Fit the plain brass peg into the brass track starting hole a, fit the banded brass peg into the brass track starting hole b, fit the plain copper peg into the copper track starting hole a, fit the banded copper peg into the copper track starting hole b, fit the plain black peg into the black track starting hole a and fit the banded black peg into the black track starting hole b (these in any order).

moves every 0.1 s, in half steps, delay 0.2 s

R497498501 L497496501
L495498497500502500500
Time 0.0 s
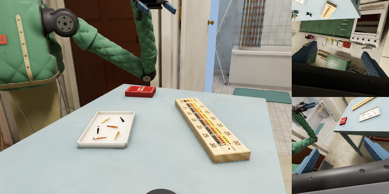C521 R371499373585539536523536410110e244569381 L514496468541540418589502546110e496581577

L493502489503506499500
L483510465510514499500
L473520435514524499500
L463532409516534500500
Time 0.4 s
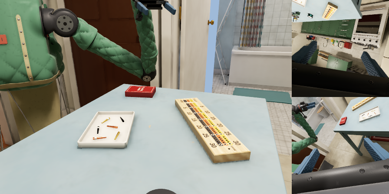C521 R371499373585539536522536410110e244569381 L512498464537543418591500541110e498579577

L456540393519540499500
L453542387519540499500
R496496502 L450542383516540500500
L452540388513538501500
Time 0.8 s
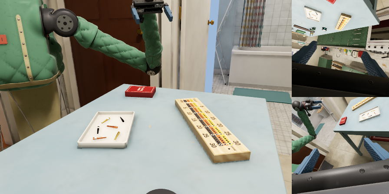C521 R371499373585539537522536410110e244569381 L505505445519553417598496519110e504570575

L455538395512536500500
L459534407509534501500
L467526430504526500500e536416475
L476520446502520501500e527426481
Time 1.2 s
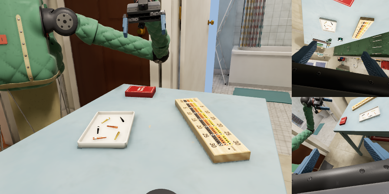C521 R371499373585539537522536410110e244569381 L495515419494562422599496490110e518546568

L479518453502516501500e519462467
L480518451503516502500e509518433
L474522441504520500500e501562403
L470528429503524499500e494574388
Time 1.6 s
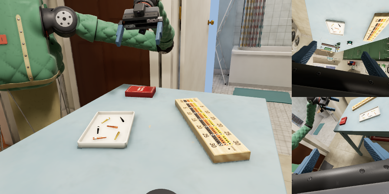C521 R371498373585539536522536409110e243569381 L491520409485564424598496478110e522536565

L466532423502524501500
L459540411503528502500
L457546403503530502500
L458550409502524501500
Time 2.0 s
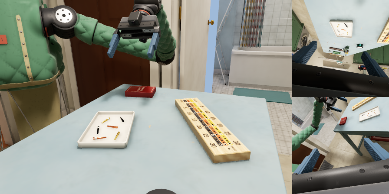C521 R371499373585539537522536410110e244569381 L485527394472565430592498462110e521548545

L465554422502518501500
L476546449500510500500
R498496503 L484538472
L493522489
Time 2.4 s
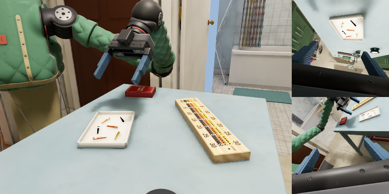C521 R371499373585539537522536410110e243569381 L477540375460567437584500446110e515561520

L496510495
L498502499
hold
R497498501
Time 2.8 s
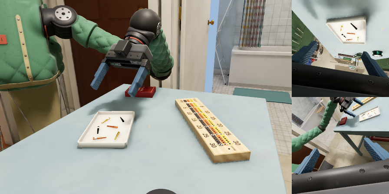C521 R371498373585539536522536409110e243569381 L476543373460566437584500446110e514562519

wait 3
L496494502
hold
L496494502
hold
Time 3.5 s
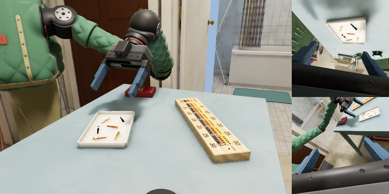C521 R371499373585539537522536410110e244569381 L476543373460566437585500447110e514563519

hold
hold
Le506486497
Le519462507
L499494502e525448512
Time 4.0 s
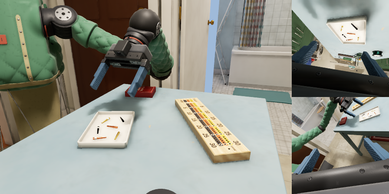C521 R371499373585539537522536410110e244569381 L476543373460566437585500447110e515561520

Le525444512
Le522444510
Le519448507
Le518450506
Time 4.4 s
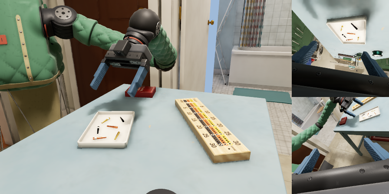C521 R371499373585539536522536410110e243569381 L476543373460566437585500447110e520549524

Le514454504
Le512454503
Le512454500
Le511456497
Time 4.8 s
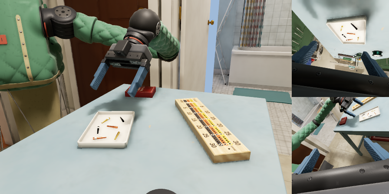C521 R371499373585539537522536410110e243569381 L476543373460566437585500447110e524537527

Le509460496
Le507460495
Le506464497
Le506462494
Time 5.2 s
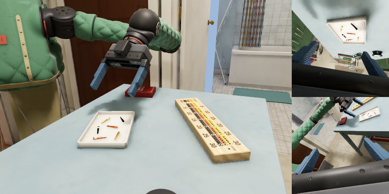C521 R371499373585539537522536410110e243569381 L476543373460566437585500447110e527527529

Le504468493
Le504468493
hold
Le501492491
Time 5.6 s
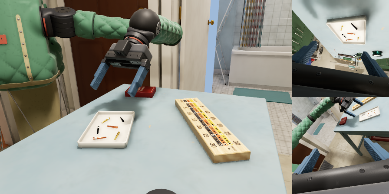C521 R371499373585539537522536410110e243569381 L476543373460566437585500447110e528521530

hold
hold
hold
hold
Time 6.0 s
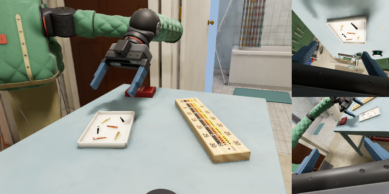C521 R371499373585539537522536410110e243569381 L476543373460566437585500447110e528517530

L494506499500500500460
L491516495500500500460
L486530492500498500460
L484540488502498501460
L484542488500498500460
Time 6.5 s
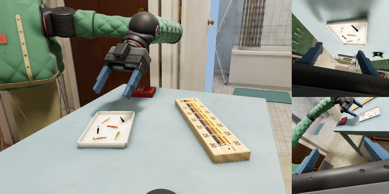C521 R371499373585539536522536410110e243569381 L475547372460566436585500447070e528518529

L487538490500500500460
L491526495500500500473
L495510497
L497500501
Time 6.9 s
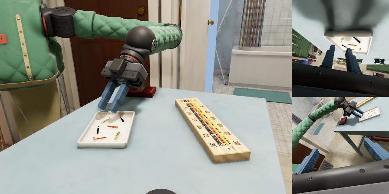C521 R371499373585539537522536410110e243569381 L472555370460566437585501447018e527522527

hold
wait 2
L497502501
L497508501
L497512501
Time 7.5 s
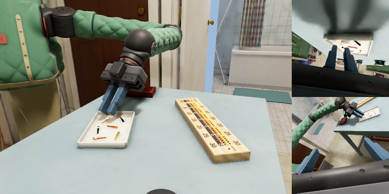C521 R371499373585539536522536410110e243569381 L472556370461566437585501448018e527522527

L497512501
L497510501
hold
L497500501499500497500
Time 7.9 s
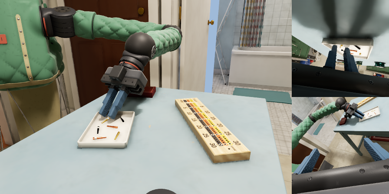C521 R371499373585539537522536410110e243569381 L472559369460566437585501448018e527523527

hold
hold
hold
L499496502
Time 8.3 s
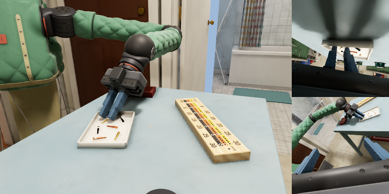C521 R371499373585539537522536410110e243569381 L472559369461566436585500448018e527523527

hold
L499494502500500500500
hold
hold
L497496501
hold
hold
L497496501500500500482
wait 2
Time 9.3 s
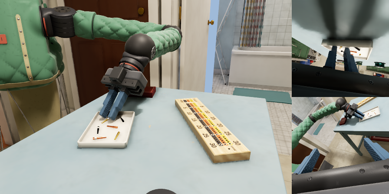C521 R371499373585539537522536410110e243569381 L472559369461566436585500448018e527523527

hold
hold
hold
L499488502
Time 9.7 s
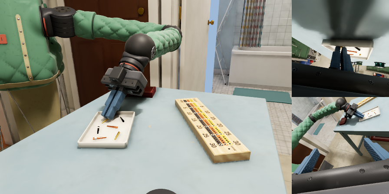C521 R371499373585539537522536410110e243569381 L472559369461566436585500448004e527523527

L502474504499500497500e501492491
L517450510499506486500e504478498
L537432519497512470500
L556438528496522444500
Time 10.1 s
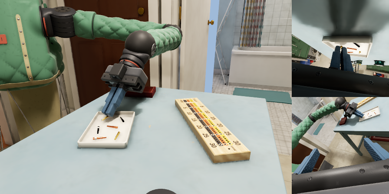C521 R371499373585539537522536410110e243569381 L474554370463568437584496446004e528520527

L569454533494532423500
L573468533499540414500
L577474535506544411500
L570482534514544413500e502472489
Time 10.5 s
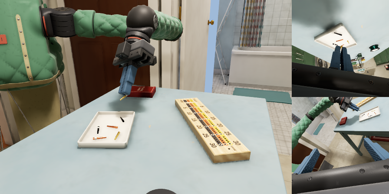C521 R371499373585539536522536410110e243569381 L486545376482577439565462434004e528515530

L573484533521546413500
L573486533528546417500
L573490533536548419500
L574496532543548423500
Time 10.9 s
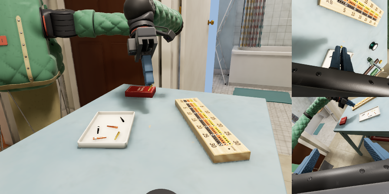C521 R371499373585539537522536410110e244570380 L502541382514584448509447416004e529509532

L573504529546544429500
L571514525544536440500
L567524520538528455500e500494484
L550532513523516472500
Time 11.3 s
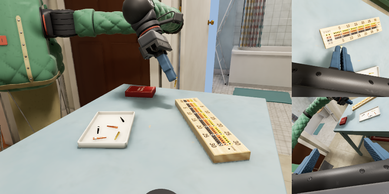C521 R371499373585539537522536410110e244569380 L518542389544582463458482411004e529506530

L532532505509506489500
L513524501
L504512500
hold
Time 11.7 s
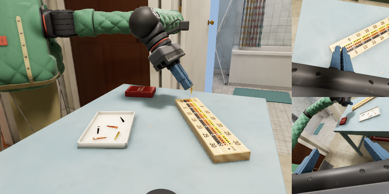C521 R371499373585539536522536410110e244570380 L528549391555578470448503415004e529506530

L497498501
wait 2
L496500500497502501500
L494502499
L495506501497502501500
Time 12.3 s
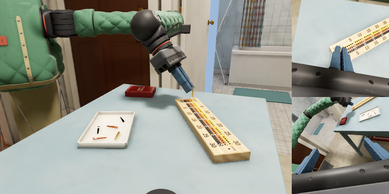C521 R371499373585539537522536410110e244570380 L528550391554578470448503415004e529506530

L497510501
L497510501
L497508501
L497504501
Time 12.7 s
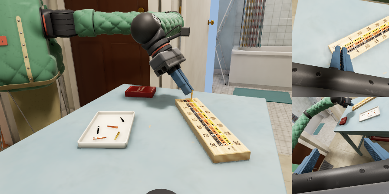C521 R371499373585539536522536410110e244570380 L528553390553578468447501415004e529507531

hold
hold
hold
L497502501
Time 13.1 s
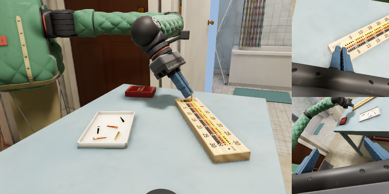C521 R371499373585539537522536410110e244570380 L528554390554578467447501415004e529507531

L497504501
L497506501
L497506501
hold
L499506502
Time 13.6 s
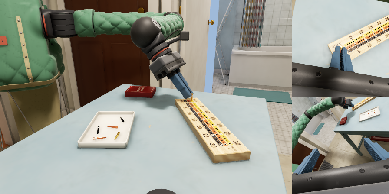C521 R371499373585539536522536410110e244570380 L528554390554578467447501415004e529508531

hold
hold
L497500501
L497496501
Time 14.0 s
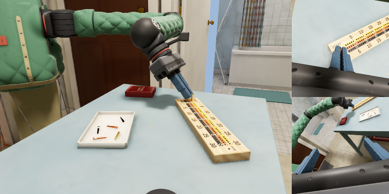C521 R371499373585539536522536410110e244570380 L528555390554577467447501415004e529508531

L497494501
L497492501
hold
hold
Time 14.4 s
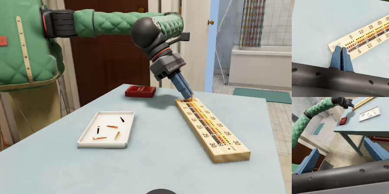C521 R371499373585539537522536410110e244570380 L528555390553578468447501415004e529508531

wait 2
L499496502500500500514
L498498503
L496498502
hold
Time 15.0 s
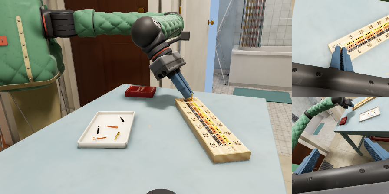C521 R371499373585539537522536410110e244570380 L528554390553578468447501415004e529508531

hold
hold
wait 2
L496488502500500500497
L489476503
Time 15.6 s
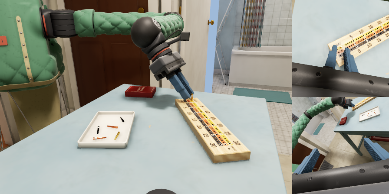C521 R371499373585539537522536410110e244570380 L528555390553578468447501415018e529508531

L467454497494496503500
L445440487487490511500
L432448470470474527500
L429468454454460543500
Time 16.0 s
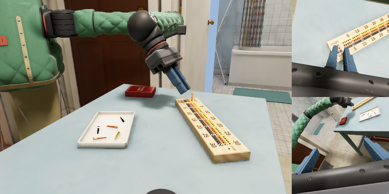C521 R371499373585539537522536410110e244570380 L523549390552578466449498414015e529507531

L433484449447450555500e498512471
L439492450449448560500
L441494450451448564500
L443498451454450566500
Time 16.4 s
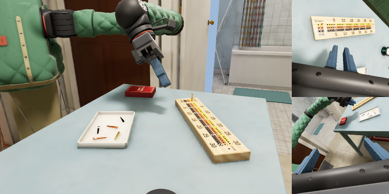C521 R371499373585539537522536410110e244570380 L508543379536581453489453412015e529508525

L448498454460450569500
L449500452464450574500
L451504453470452575500
L451506453475454578500e493536473
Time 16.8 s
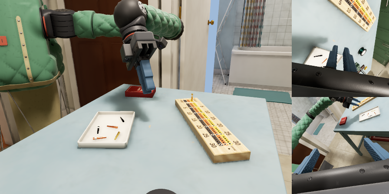C521 R371499373585539536522536410110e244570380 L498543370518578440541439432015e528513523

L456510453480456578500e494534475
L457514454482458578500e491538472
L459524455488462572500
L463530460493472559500
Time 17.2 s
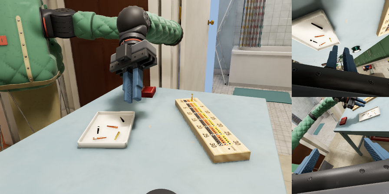C521 R371499373585539536522536410110e244569380 L489546360497572430587468463015e527519519

L471536467498484536500
L481536477499494513500
L490522489
L495512497
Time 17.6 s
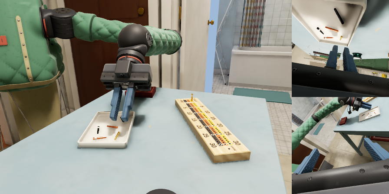C521 R371499373585539537522536410110e244569380 L482553352485566427598500480015e525527514

L497500501498500499500
hold
hold
hold
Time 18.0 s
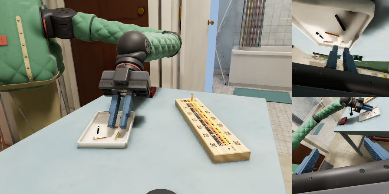C521 R371499373585539536522536410110e244569380 L481556351485565426598500480015e525529513

L499500502
L499506502
L499510502
L497510501
L497506501
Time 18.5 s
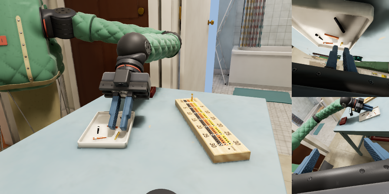C521 R371499373585539537522536410110e244569380 L482557351485565426598500480015e525530513

L497502501
hold
hold
hold
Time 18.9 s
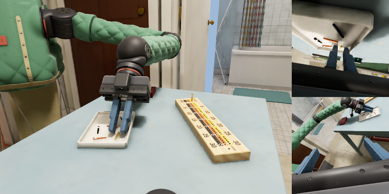C521 R371499373585539537522536410110e244569380 L482559351485565426598500480015e524530513

L499496502500500500485
hold
hold
hold
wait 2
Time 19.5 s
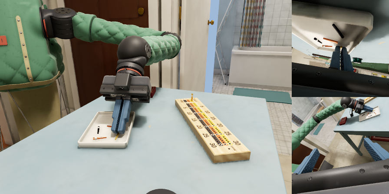C521 R371499373585539537522536410110e244569380 L482559351485565426598500480004e524530513

hold
hold
L497486501
L500474504499502497500
L513452517499508486500
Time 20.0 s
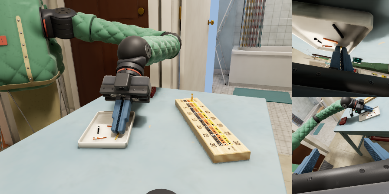C521 R371499373585539537522536410110e244569380 L482559351485565426598500480004e524530513

L529434533499518469500
L543436546502532445500e512452523
L551456555504544426500
L553472556506552418500
